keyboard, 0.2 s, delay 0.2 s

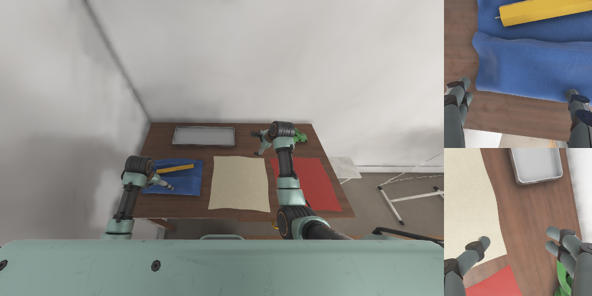R 198 634 465, -15 91 38, 22 -34 92, 79, tips 0 -49 146, 12 47 147, -12 47 147. L -316 717 259, -9 100 0, 100 9 0, 126, tips 0 77 145, 12 -75 147, -12 -74 147. Base. Head 0 55. Camera 1561, 1 82 57, 100 -2 0

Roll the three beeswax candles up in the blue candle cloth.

L> s4 thumb 0 -1 1
